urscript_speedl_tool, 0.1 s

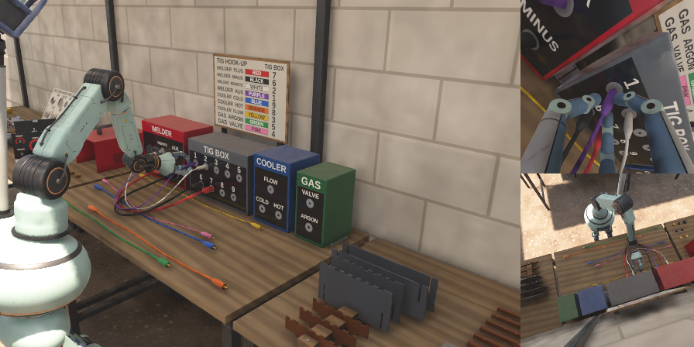R -304 634 1920, 68 28 67, 71 -49 -51, 23, tips 0 -19 146, 17 10 147, -17 10 147. Base. Camera 782, 0 33 94, 100 -1 0

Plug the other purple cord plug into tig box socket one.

speedl(in_tool([0.002, 0.002, -0.001, 0.00, 0.00, 0.00]), a=5)
rq_move(229)
set_thumb([0.000, 0.024, 0.001])
set_index([-0.020, -0.011, 0.000])
set_middle([0.019, -0.014, 0.000])
set_base([0.000, 0.000, 0.00])
